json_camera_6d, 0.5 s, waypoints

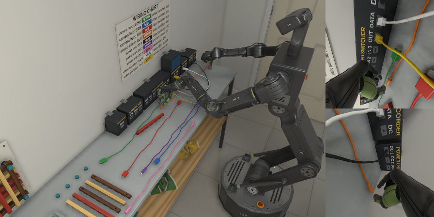R 354 -360 2117, 37 21 90, -85 -31 42, 9, tips 15 29 124, 15 63 125, 6 43 75, -10 40 66, -22 39 59. L -5 -38 1713, -40 92 3, 80 36 -48, 9, tips 15 -30 124, 16 -64 126, 6 -44 74, -10 -40 66, -21 -39 59. Base. Camera 1911, -1 -78 -62
{"right": {"position": [0.354, -0.360, 2.117], "rotation": [-0.369, 0.927, -0.060, -0.851, -0.311, 0.424], "gripper": 0.009, "thumb": [0.015, 0.029, 0.124], "index": [0.015, 0.063, 0.125], "middle": [0.006, 0.043, 0.075], "ring": [-0.010, 0.040, 0.066], "little": [-0.022, 0.039, 0.059]}, "left": {"position": [-0.005, -0.038, 1.713], "rotation": [0.448, 0.161, 0.879, 0.802, 0.363, -0.475], "gripper": 0.009, "thumb": [0.015, -0.030, 0.124], "index": [0.016, -0.064, 0.126], "middle": [0.006, -0.044, 0.074], "ring": [-0.010, -0.040, 0.066], "little": [-0.021, -0.039, 0.059]}, "base": [0.000, 0.000, 0.000]}

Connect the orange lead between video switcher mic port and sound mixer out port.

{"right": {"position": [0.349, -0.339, 2.131], "rotation": [-0.299, 0.941, 0.156, -0.827, -0.337, 0.450], "gripper": 0.009, "thumb": [0.015, 0.029, 0.124], "index": [0.015, 0.064, 0.125], "middle": [0.006, 0.043, 0.075], "ring": [-0.010, 0.040, 0.066], "little": [-0.021, 0.039, 0.059]}, "left": {"position": [-0.004, -0.013, 1.729], "rotation": [0.324, 0.359, 0.875, 0.823, 0.348, -0.448], "gripper": 0.010, "thumb": [0.015, -0.029, 0.124], "index": [0.015, -0.064, 0.125], "middle": [0.006, -0.044, 0.075], "ring": [-0.010, -0.040, 0.066], "little": [-0.021, -0.039, 0.059]}, "base": [0.000, 0.000, 0.000]}
